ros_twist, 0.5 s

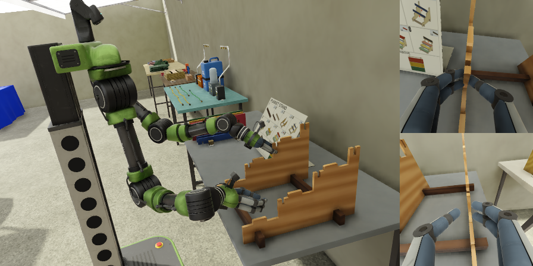R 428 -571 153, 91 -13 -39, -14 -99 0, 21, tips 0 -20 145, 12 18 147, -12 18 146. L 658 -329 176, 78 -9 -62, -13 -99 -1, 2, tips 0 9 144, 12 -10 146, -12 -10 146. Base. Camera 26 -1240 692, 31 89 -35, 92 -36 -12

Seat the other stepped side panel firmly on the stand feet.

right_twist: {linear: {x: -0.004, y: -0.003, z: -0.066}, angular: {x: -0.01, y: -0.02, z: 0.01}}
right_gripper: {position: 0.021}
right_thumb: {thumb_x: 0.000, thumb_y: 0.000, thumb_z: 0.000}
right_index: {index_x: 0.000, index_y: 0.000, index_z: 0.000}
right_middle: {middle_x: 0.000, middle_y: 0.000, middle_z: 0.000}
left_twist: {linear: {x: 0.000, y: 0.000, z: 0.000}, angular: {x: 0.00, y: 0.00, z: 0.00}}
left_gripper: {position: 0.000}
left_thumb: {thumb_x: 0.000, thumb_y: 0.000, thumb_z: 0.000}
left_index: {index_x: 0.000, index_y: 0.000, index_z: 0.000}
left_middle: {middle_x: 0.000, middle_y: 0.000, middle_z: 0.000}
cmd_vel: {linear: {x: 0.000, y: 0.000}, angular: {z: 0.000}}
